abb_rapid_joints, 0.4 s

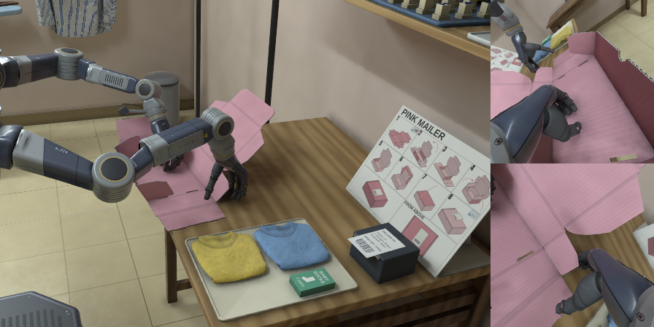R joints 19 76 -58 41 59 -82 -9, 655 -195 821, -31 -15 -94, 85 40 -35, 87, tips 15 -4 125, 21 98 125, 4 98 125, -12 99 122, -27 98 106. L joints 30 81 -94 69 109 -54 -45, 558 56 798, 0 0 -100, -25 97 0, 22, tips 15 -28 124, 21 -65 125, 4 -66 125, -13 -66 121, -28 -68 109. Torso joints 464. Base. Camera 222 -1327 1596, 36 80 -49, 92 -38 5
T_ROB_R: MoveAbsJ [18.7,75.9,-58.5,41.1,59.1,-82.0,-9.4], vmax, fine, tool0;
T_ROB_R: g_MoveTo 87.1;
T_ROB_R: Set_thumb [15.5,-4.1,124.7];
T_ROB_R: Set_index [20.8,98.2,125.4];
T_ROB_R: Set_middle [4.1,97.9,125.2];
T_ROB_R: Set_ring [-12.2,99.1,121.8];
T_ROB_R: Set_little [-27.2,97.5,105.9];
T_ROB_L: MoveAbsJ [30.3,81.3,-94.3,69.4,109.1,-54.2,-45.3], vmax, fine, tool0;
T_ROB_L: g_MoveTo 22.2;
T_ROB_L: Set_thumb [15.0,-28.3,124.3];
T_ROB_L: Set_index [20.9,-65.4,125.4];
T_ROB_L: Set_middle [3.6,-65.6,125.1];
T_ROB_L: Set_ring [-12.6,-66.3,121.3];
T_ROB_L: Set_little [-27.9,-68.5,109.4];
Set_torso [464.1];
Set_base [0.0,0.0,0.0];

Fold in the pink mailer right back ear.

T_ROB_R: MoveAbsJ [26.4,71.3,-57.9,64.4,58.8,-88.7,-3.8], vmax, fine, tool0;
T_ROB_R: Set_thumb [16.0,-3.3,124.5];
T_ROB_R: Set_index [20.8,98.4,125.0];
T_ROB_R: Set_ring [-12.3,99.0,121.8];
T_ROB_R: Set_little [-27.4,99.0,105.6];
T_ROB_L: MoveAbsJ [30.3,80.6,-94.7,69.1,108.9,-54.0,-46.0], vmax, fine, tool0;
T_ROB_L: g_MoveTo 27.6;
T_ROB_L: Set_thumb [14.2,-24.6,124.6];
T_ROB_L: Set_index [21.0,-68.2,126.1];
T_ROB_L: Set_ring [-12.6,-66.3,121.2];
T_ROB_L: Set_little [-27.8,-68.3,109.4];
Set_base [0.2,-0.1,0.0];
